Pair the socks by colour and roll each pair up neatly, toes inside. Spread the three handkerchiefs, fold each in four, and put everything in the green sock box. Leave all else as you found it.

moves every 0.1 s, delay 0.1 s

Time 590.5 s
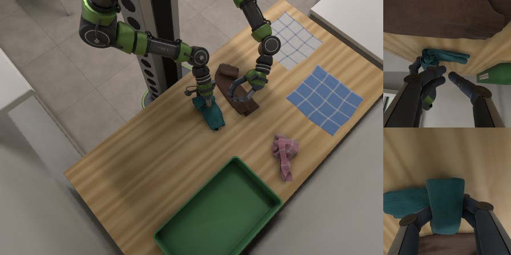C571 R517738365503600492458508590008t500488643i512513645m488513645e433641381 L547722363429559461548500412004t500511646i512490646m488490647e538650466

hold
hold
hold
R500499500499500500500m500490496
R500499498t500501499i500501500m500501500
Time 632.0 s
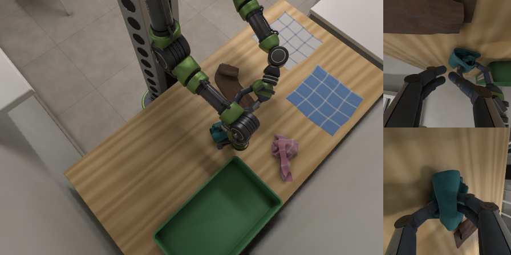C571 R539734326475586545458448575026t500478645i512522647m488522647e484660374 L552721352429562466543500410003t500511646i512490646m488490647e543657457

R498492502496500498500t500480501i500519500m500518500
R499491501495500497500t500482500i500518500m500518500
R499490500494500496500m500512499
R499489500493500496500t500495499
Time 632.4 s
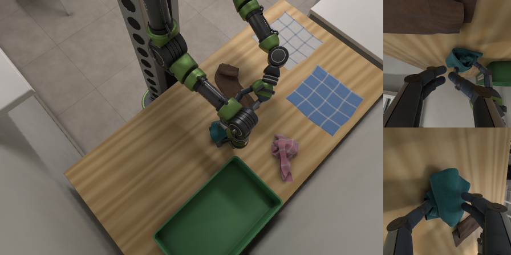C571 R538732327477588542457452577059t500461646i512537647m488537647e482660376 L552721352429562466543500410003t500511646i512490646m488490647e543657457

R499489501494500496500
R499488501494500497500
R499488501494500497500
R499487501494500497500
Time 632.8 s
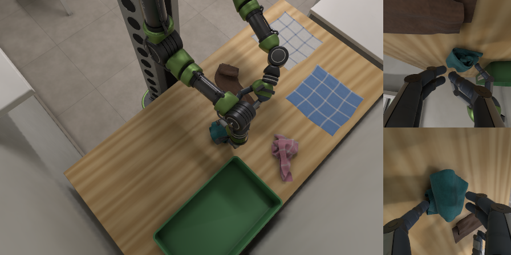C571 R538728326481592534455461580070t500456645i512543647m488543647e478661381 L552721352429562466543500410003t500511646i512490646m488490647e543657457

R499487502494500497500
R499489502495500497500
R500491501
hold
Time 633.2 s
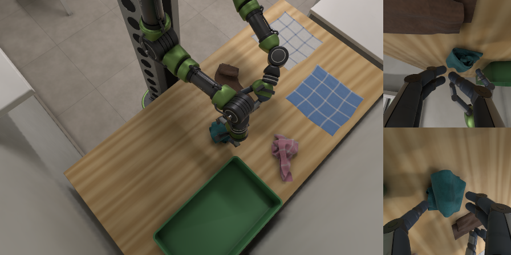C571 R538725326484595528454468583070t500456645i512543647m488543647e475661383 L552721352429562466543500410003t500511646i512490646m488490647e543657457

R500497501499500499500
hold
R499499501
hold
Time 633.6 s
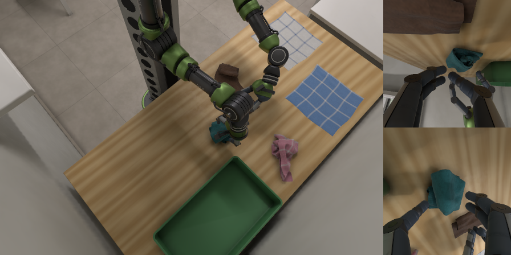C571 R538724326485595527453470583070t500456645i512543647m488543647e474661384 L552721352429562466543500410003t500511646i512490646m488490647e543657457

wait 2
R500497501 L500497501
R500490501e501491499 L500490501e500491500
R500481501e501482499 L500481501e500482500
R499474501e501475499 L499474501e500475500
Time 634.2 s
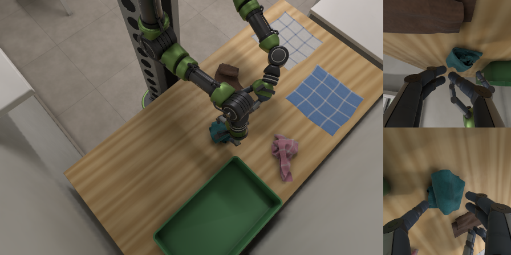C571 R538723326485595527453470583070t500456645i512543647m488543647e474660384 L552720352429562466543500410003t500511646i512490646m488490647e543657457

R499474501e501474499 L499475501e500473499
R499480501e501478499 L499480501e501478499
hold
hold
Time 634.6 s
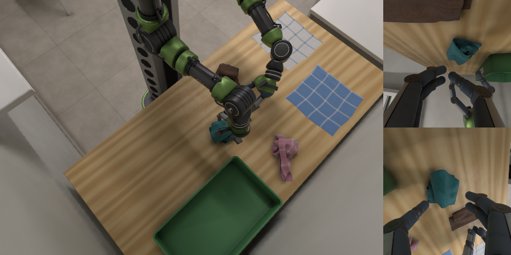C571 R538714326485595527453470583070t500456645i512543647m488543647e474651384 L552711352429562466543500410003t500511646i512490646m488490647e543647457

hold
hold
hold
hold
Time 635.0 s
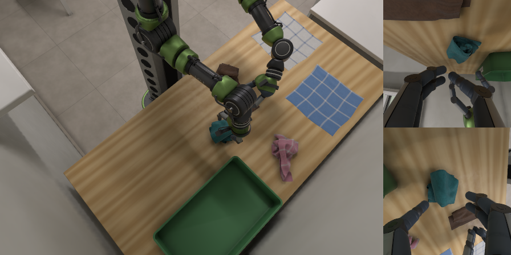C571 R538714326485595527453470583070t500456645i512543647m488543647e474651384 L552711351429562466543500410003t500511646i512490646m488490647e543647457

B500501498
B502508487
B506518470
B510528452
B513535440
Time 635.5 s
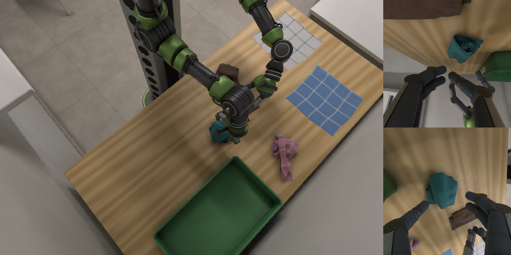C571 R536714326487595528457469585070t500456645i512543647m488543647e475651387 L550711351428562469539500408003t500511646i512490646m488490647e546647457

B514539435
B513538437
B511531446
B508522460
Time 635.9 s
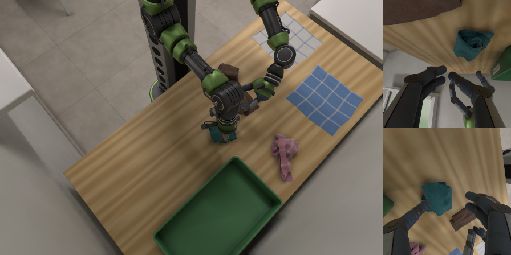C571 R528713330491595529472470591070t500456645i512543647m488543647e478651399 L547711352423561482522500403003t500511646i512490646m488490647e561647456

B504511479
hold
hold
R498499501
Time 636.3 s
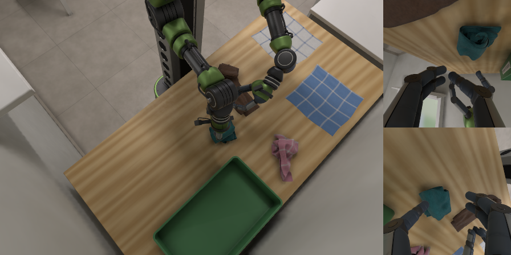C571 R525713331494595530479470593070t500456645i512543647m488543647e479651405 L545711351422561488515500401003t500511646i512490646m488490647e566647454

L500499502
hold
hold
hold
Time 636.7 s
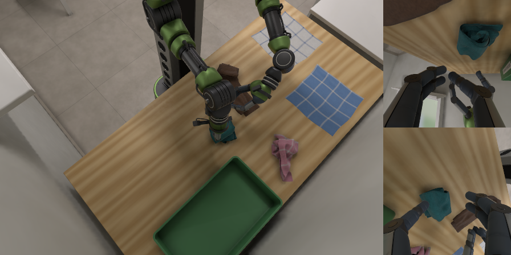C571 R524713331494595530479470593070t500456645i512543647m488543647e479651404 L544711351422562488515500401003t500511646i512490646m488490647e566647454

hold
hold
R499499508499501501500t500505500i500495500m500495500 L503499504500501500500
R500500517498503502500 L507498509
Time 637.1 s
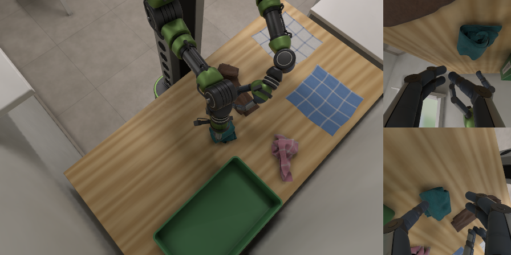C571 R524713331494595530479470593070t500456645i512543647m488543647e479651405 L544711351422562488515500401003t500511646i512490646m488490647e566648455

R501500529496505503500t500505500m500495500 L514497515500502501500
R501500539495506503500m500498500 L517497521500503501500
R501499546494507503500t500510499i500492499m500492499 L521498526500505501500
R502500550493508503500t500503500i500497500m500497500 L523500531500506500500
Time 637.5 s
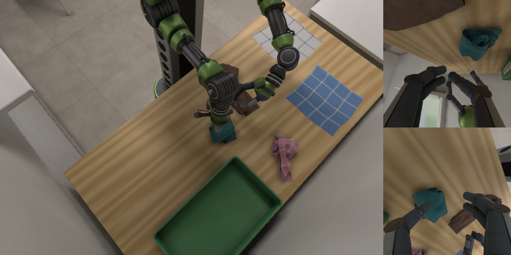C571 R525714340492596526485473595059t500462645i512538647m488538647e473650412 L549710356421561490513500401003t500511646i512490646m488490647e567648458

R505500551492509502500t500509499i500492499m500492499 L524502534501507500500
R508501550491509501500t500496500i500502500m500502500 L523503536501507500500
R514500548491509498500 L523503535500508500500
R520500545492508495500m500504501 L522503533500508500500
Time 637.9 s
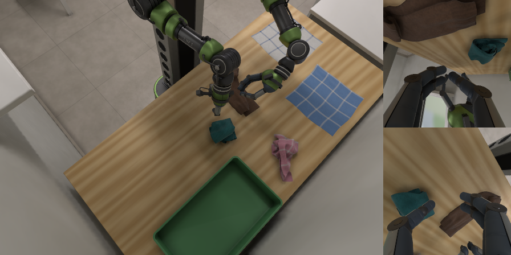C571 R526714355492598518495481598047t500468645i512532646m488532646e464649417 L556710366421561496506501400003t500511646i512490646m488490647e568649461

R525500543494507493500 L520503528499507499500
R529501541496507492500 L518503523499507499500
R528504541498507492500 L516504521499506499500
R526507542499507494500 L514505521499506499500
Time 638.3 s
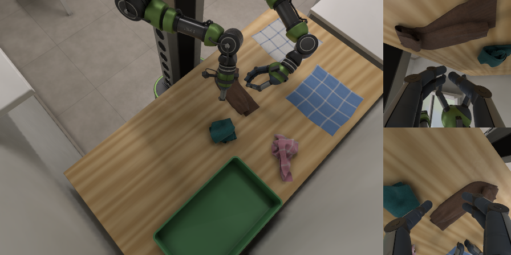C571 R536714371500600509503491599056t500463645i512536646m488536647e455647411 L564712377421562503497500400003t500511646i512490646m488490647e569649464

R521511544499508497500 L512508522499506499500
R517514545498509500500 L510511523500507499500
R514517546497510502500 L508514524500507500500
R512518546496510503500 L506515525501507500500
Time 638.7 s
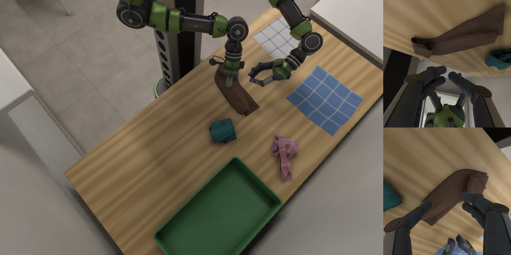C571 R543718386504600506513493599056t500463645i512536646m488536647e459649404 L569715384422562508489499401003t500511646i512490646m488490647e570649465

R510517545494509504500 L505515524501506500500
R507514542493508504500 L503515522501506500500
R505510536494507503500 L502513518
R504507529495505502500 L500509514500504500500
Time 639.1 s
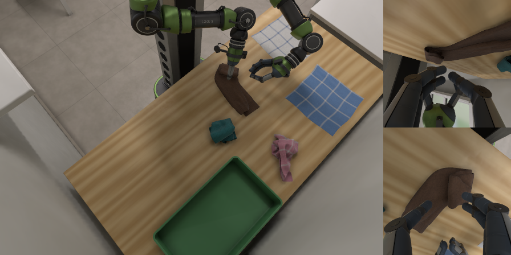C571 R546723399501600500522500597056t500463645i512536646m488536647e467650401 L570720391423562513483500401003t500511646i512490646m488490647e571649465

R502504518497503501500 L499505509
hold
R499500502
hold
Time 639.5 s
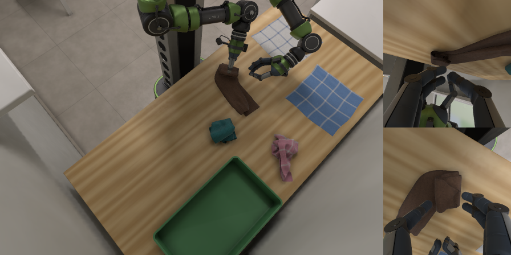C571 R547725406499600494527506596056t500463645i512536646m488536647e473651401 L571722395423562516480500402003t500511646i512490646m488490647e571649465

hold
hold
hold
L499500500
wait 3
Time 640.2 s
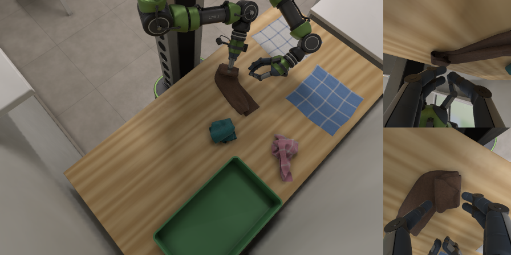C571 R547725406499600495527505596056t500463645i512536646m488536647e473651401 L570722395423562516480500402003t500511646i512490646m488490647e571649465

Rt500489501i500490500m500492500
Rt500482501i500489500m500488500
Rt500483501
Rt500486500
Rt500488500
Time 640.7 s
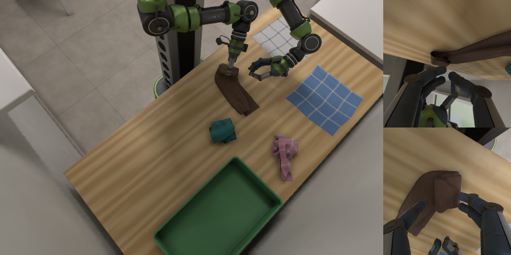C571 R547725406499600495527505596062t500447646i512527647m488527647e473651401 L570722395423562516480500402003t500511646i512490646m488490647e571649465

Rt500489500
Rt500490499
hold
hold
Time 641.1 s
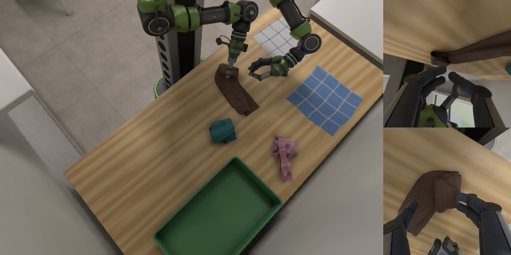C571 R547725406499600495527505596074t500433646i512525647m488524647e473651401 L570722395423562516480500402003t500511646i512490646m488490647e571649465

hold
R501501501500501500500
R503504502499502500500
R506507503498503501500
R507510504498503501500
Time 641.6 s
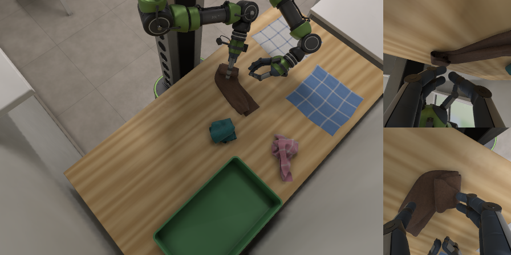C571 R548726406499600494528506596077t500430645i512525647m488524647e474651402 L570722395423562516480500402003t500511646i512490646m488490647e571649465

R507512504498503501500
R505513503498503501500
R502514501
R500514500 L499499500
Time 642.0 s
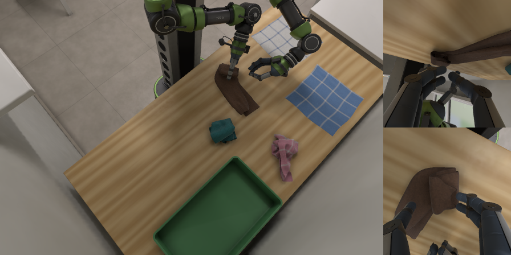C571 R550730407497600492531509595077t500430645i512525647m488524647e480651403 L570722395423562516480500402003t500511646i512490646m488490647e571649465

R499512499
R498509499
R499505499
hold
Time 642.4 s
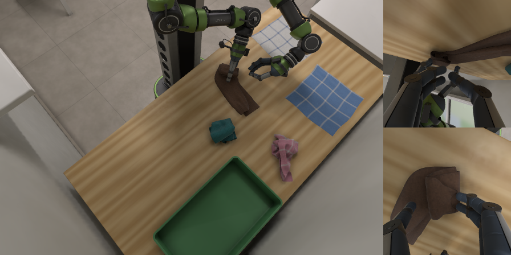C571 R550734407497600492532509594077t500430645i512525647m488524647e481651404 L570722395423562516480500402003t500511646i512490646m488490647e571649465

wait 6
R499500501
hold
hold
hold
R499501500
R498502499499501499500
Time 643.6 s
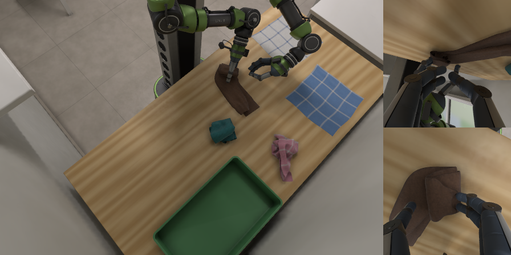C571 R550735407497600492532509594077t500430645i512525647m488524647e481651404 L570722395423562516480500402003t500511646i512490646m488490647e571649465

R498502497
R497502495498500500500
R497501494
R496500493498500500500
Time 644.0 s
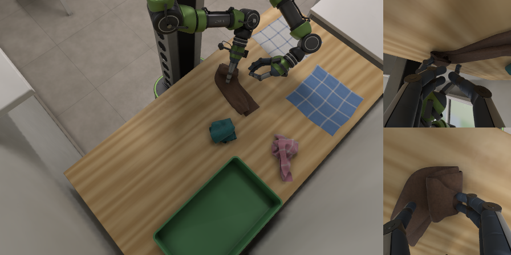C571 R550736405497599490532510594077t500430645i512525647m488524647e480651404 L570722395423562516480500402003t500511646i512490646m488490647e571649465

R496499492
R496498492499500500500
R496497492
R496497493499500500500
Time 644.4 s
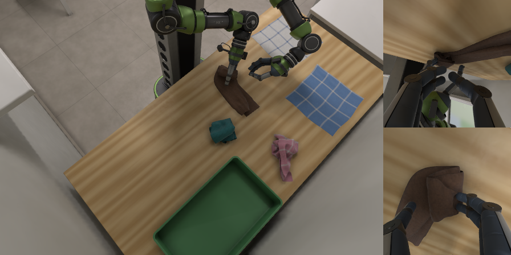C571 R549735403497599489532511594077t500430645i512525647m488524647e479651403 L570722395423562516480500402003t500511646i512490646m488490647e571649465

R496497493
R496497493
R497496493
R497496494
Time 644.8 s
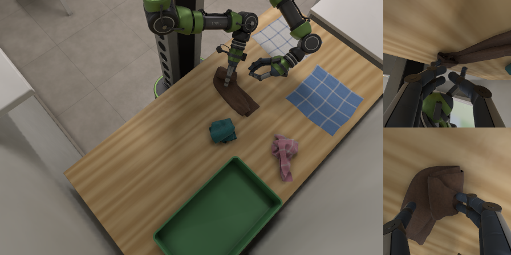C571 R548734400497599489532512594077t500430645i512525647m488524647e477651403 L570722395423562516480500402003t500511646i512490646m488490647e571649465

R497496495
R497497496
hold
hold
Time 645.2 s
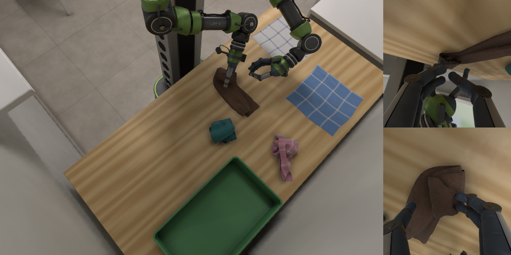C571 R547733398497599488532512594077t500430645i512525647m488524647e475651402 L570722395423562516480500402003t500511646i512490646m488490647e571649465

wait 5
R500498500499500501500
R499497498499499501500
R499495497498498502500
R498495495497498502500
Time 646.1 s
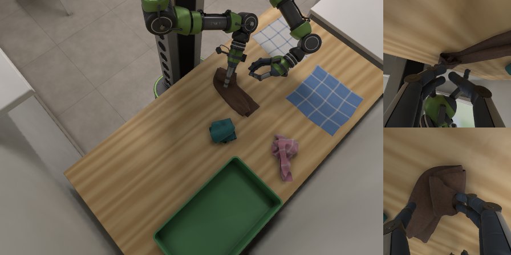C571 R547733398496599488532513594077t500430645i512525647m488524647e476651402 L570722395423562516480500402003t500511646i512490646m488490647e571649465

R498494494497498501500
R497494493
R496494493498498500500
R496494492
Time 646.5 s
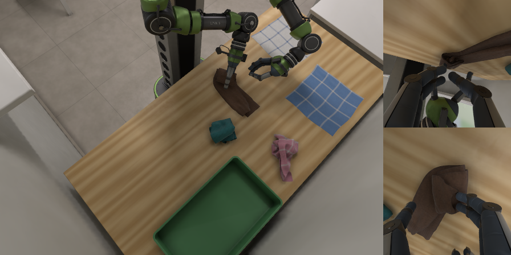C571 R546731395495599485529516594077t500430645i512525647m488524647e474651402 L570722395423562516480500402003t500511646i512490646m488490647e571649465

R496494492
R497493492499499501500
R497493493
R497493493500499500500
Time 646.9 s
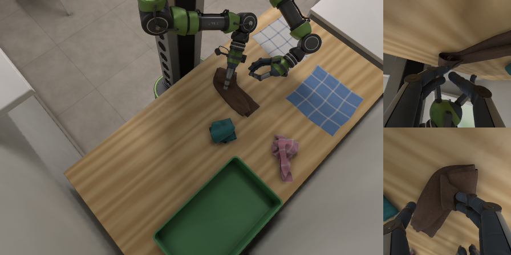C571 R545729392495598483528517594077t500430645i512525647m488524647e473651402 L570722395423562516480500402003t500511646i512490646m488490647e571649465

R496495492
R497496492
R497496491500499500500
R497496491501499500500
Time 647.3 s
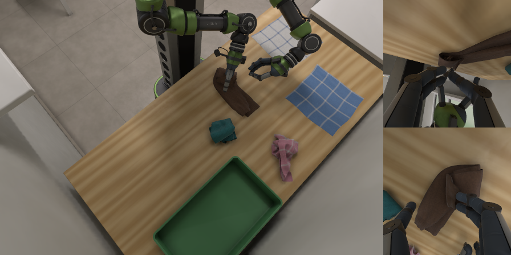C571 R544727389495599484527517595077t500430645i512525647m488524647e470650402 L570722395423562516480500402003t500511646i512490646m488490647e571649465

R496496491
R496497492
R497498494
R498499495
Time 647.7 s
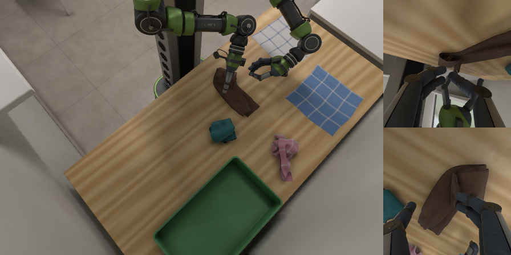C571 R543726386495599485527516595077t500430645i512525647m488524647e468650402 L570722394423562516480500402003t500511646i512490646m488490647e571649465

R499499498500500499500
hold
R499500500
hold
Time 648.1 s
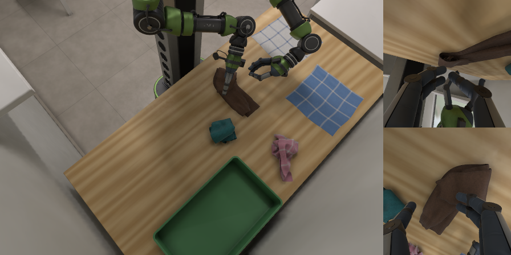C571 R543726386495599485527516595077t500430645i512525647m488524647e468650402 L570722394423562516480500402003t500511646i512490646m488490647e571649465

hold
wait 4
R499498502501500500500t500509501i500518501m500519501 L498499498500497500500
R499498504502499500500t500515500i500528500m500529500 L495499494500495499500
R498498506502499499500t500514500 L492499490500492498500
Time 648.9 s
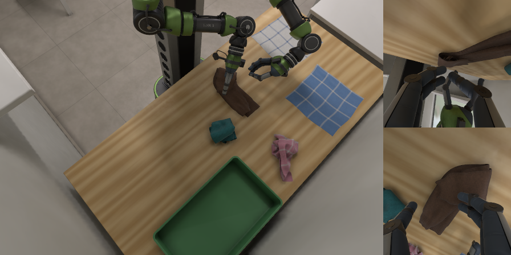C571 R543726386496599485527515595081t500435646i512534648m488533648e467650402 L570722394423562515481500402003t500511646i512490646m488490647e571649465

R498499508503498499500 L489499486499490497500
R498500510503498499500m500505499 L488501483500488497500
R499501512504497499500 L487504481500487497500
R499503514504496499500 L486506480501487497500
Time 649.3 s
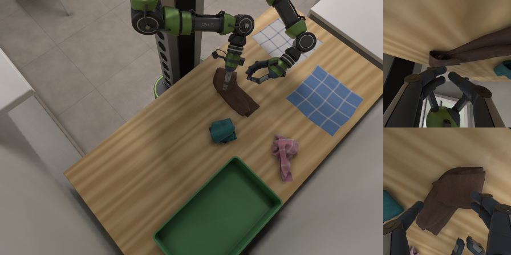C571 R542726388497599489525512596090t500446646i512552647m488553647e466650402 L567722389424564506493500400003t500511646i512490646m488490647e568650468

R499505516504496499500 L485507481501488497500
R499506516503496500500 L486506480501489497500
R499506515503497500500 L487506480500490497500
R500507512503498499500 L488507479499491496500
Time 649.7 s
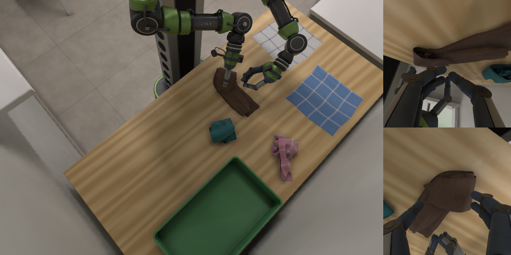C571 R542727393498600493520508598090t500446646i512553647m488553647e465650401 L562725382426567496506502400003t500511646i512490646m488490647e566650470

R500509508503498499500 L489508480498492495500
R500513505 L489512483499493495500
R499516503502498500500 L489516486500494496500
R499517502 L491519491501495497500
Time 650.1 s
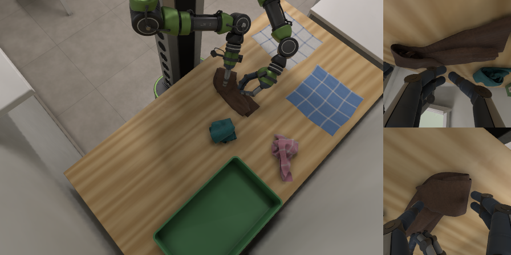C571 R543731396499600496518505598090t500446646i512553647m488553647e466650401 L558728375430570489516500401003t500511646i512490646m488490647e565650469

R499518501 L495520495501496499500
R499516501 L497518498
R499512501 L498514500500499500500
R500507501 L499508500
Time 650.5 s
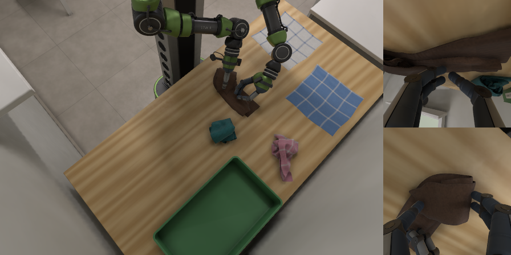C571 R542737396498600497517504598090t500446646i512553647m488553647e467650401 L557735373431571487520501402003t500511646i512490646m488490647e565650466

hold
hold
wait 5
R499500501t500504500i500495500m500495500 L499500501
R499501501 L499501501
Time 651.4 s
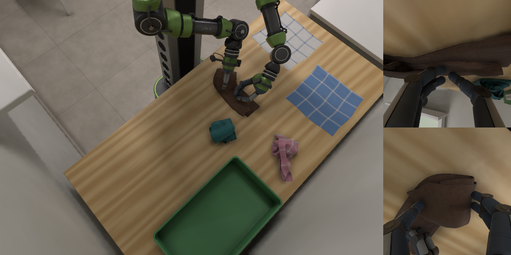C571 R543738396499600497517504598090t500446646i512553647m488553647e468650401 L557737372432572487520501402003t500511646i512490646m488490647e566650465

Rt500504500i500495500m500495500
Rt500505500i500495500m500495500
Ri500495500m500495500
Rt500505500i500495500m500495500
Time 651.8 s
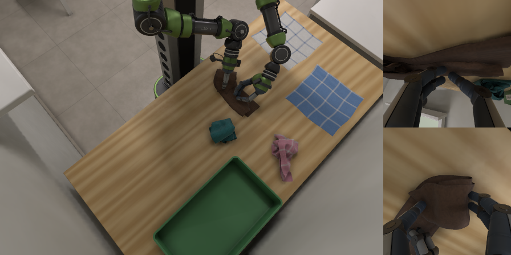C571 R542738396499600497517504598079t500451646i512547646m488547647e468650401 L557737372432572487520501402003t500511646i512490646m488490647e566650465

Rt500505500i500495500m500495500
Rt500505500i500495500m500495500 Li500499501
Rt500505500i500495500m500495500
Rt500505500i500495500m500495500
